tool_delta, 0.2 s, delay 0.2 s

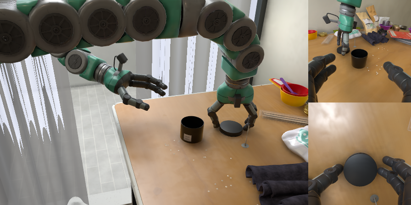R 221 471 708, 7 98 20, 100 -6 -7, 68, tips 0 -39 146, 12 50 147, -12 41 148. L -1 394 720, 87 24 -42, -44 1 -90, 88, tips 0 53 145, 12 -52 147, -12 -52 147. Camera 492, 0 50 87, 100 0 0

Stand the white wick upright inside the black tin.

R501500497500500500506t500494500i500499500m500502500 L500500500500500500501t500501500i500500500m500500500
